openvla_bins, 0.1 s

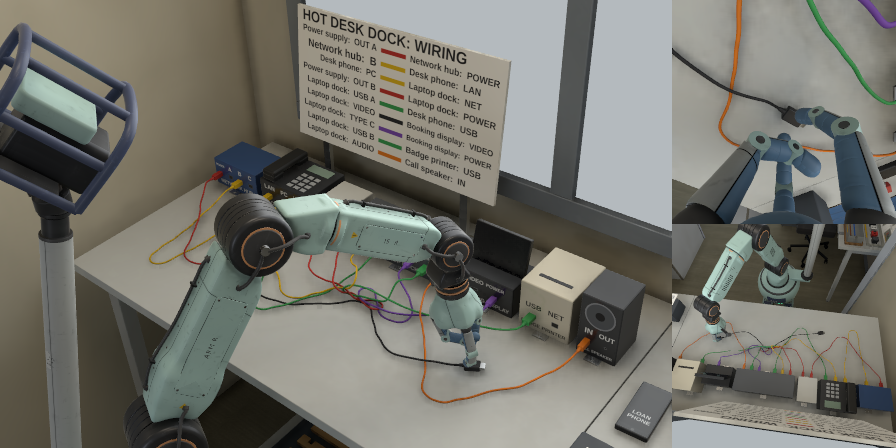R 234 237 1604, 19 81 55, 96 -4 -27, 33, tips 0 28 102, 20 12 147, -19 11 147. Base. Camera 1179, -7 -81 -58

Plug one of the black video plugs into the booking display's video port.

128 129 129 128 129 129 60 128 128 129 128 128 128 128 128 128 128 128 128
